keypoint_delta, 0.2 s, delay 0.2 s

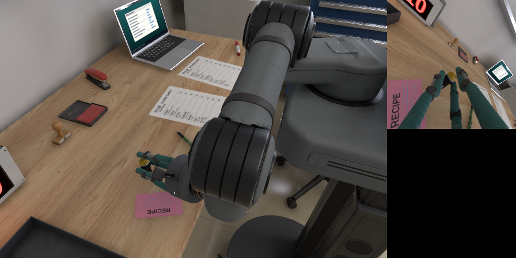R -123 572 497, -72 37 59, -28 -93 24, 34. Camera 669, 1 67 74, 100 -1 0

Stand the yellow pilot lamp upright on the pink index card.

R527553426484443523505446507
